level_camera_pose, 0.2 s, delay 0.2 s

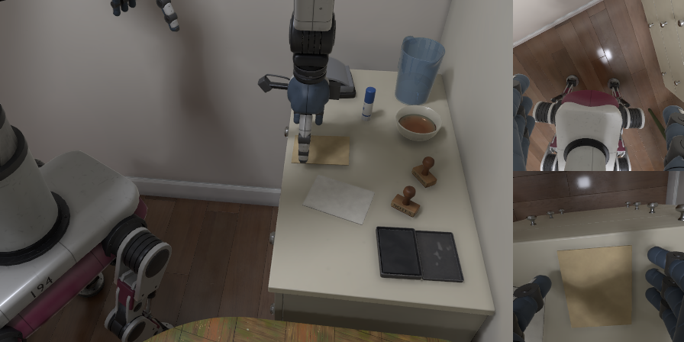R 84 656 734, 0 100 0, 15 0 99, 95, tips 0 -58 145, 23 55 146, 0 55 147, -23 56 146. L -246 501 959, 0 100 0, 81 0 -59, 126, tips 0 76 145, 23 -74 147, 0 -74 147, -23 -74 147. Camera 694, -2 72 70, 100 3 0
R521664434500600500515500599095t500500500i500500500m500500500r500500500 L439625490500600500581500441126t500500500i500500500m500500500r500500500

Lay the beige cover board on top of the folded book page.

R520647434500600500515500599095t500499500
